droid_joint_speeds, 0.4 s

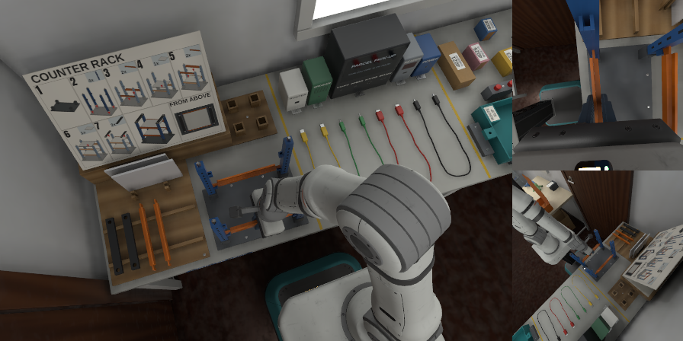R joints -22 22 140 47 18 70, 377 178 924, 2 24 -97, 100 -6 0, 13. Torso joints 553. Camera 206 235 1894, 30 -10 -95, -35 -94 -1

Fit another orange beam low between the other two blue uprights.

[0.00, 0.06, 0.00, 0.15, -0.04, -0.16, 1.00, 0.000]
